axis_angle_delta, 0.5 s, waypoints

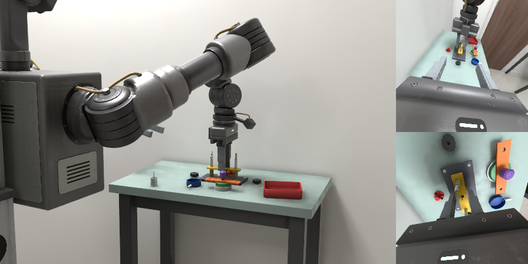R 567 -265 46, 0 0 -100, -99 -10 0, 30. L 541 -36 132, 11 -96 -26, -99 -11 0, 70. Base. Camera -719 -887 379, 86 48 -16, 48 -87 1

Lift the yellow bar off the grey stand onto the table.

right position: 0.0 0.0 1.1; gripper: 0.0
left position: 0.0 0.0 0.0
